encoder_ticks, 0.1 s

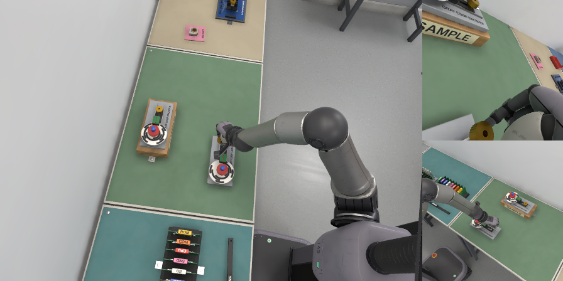R joints 145 9 -18 120 72 20 -39, 448 -346 917, 0 0 -100, 55 -83 0, 12, tips 12 21 105, 13 54 105, 5 37 53, -8 35 48. Torso joints 764. Base. Camera 475 132 1894, 1 -43 -90, -98 -20 9
3702,2152,1849,3414,2869,2275,1607,12,12,21,105,13,54,105,5,37,53,-8,35,48,764,0,0,2048

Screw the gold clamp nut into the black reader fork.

3720,2173,1864,3462,2796,2315,1673,0,14,34,102,14,42,102,5,37,53,-8,36,47,764,0,0,2048
